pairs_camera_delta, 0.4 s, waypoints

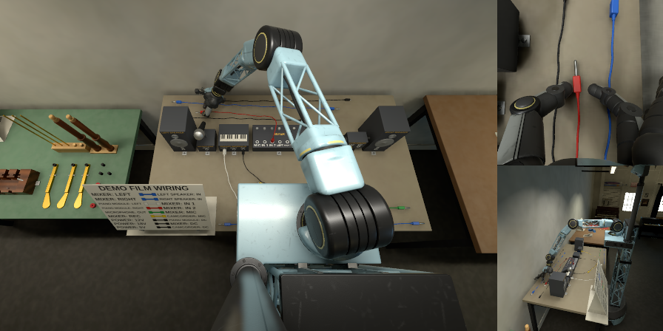R -253 -324 1294, -50 29 81, 4 -93 36, 25, tips 0 -25 176, 30 123 158, 0 24 178, -30 124 157. Base. Head 0 69. Camera 1114, 0 -36 -93

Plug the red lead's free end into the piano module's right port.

position x=-1 y=-1 z=-6 rotation rx=+0.0 ry=-2.2 rz=-5.8 grip=-6 thumb thumb_x=+0 thumb_y=+2 thumb_z=+0 index index_x=+0 index_y=+1 index_z=-1 middle middle_x=+0 middle_y=-4 middle_z=+0 ring ring_x=+0 ring_y=+0 ring_z=-1 | base forward=+0 left=+0 turn_left=+0.0 | head pan=+0.0 tilt=-0.1
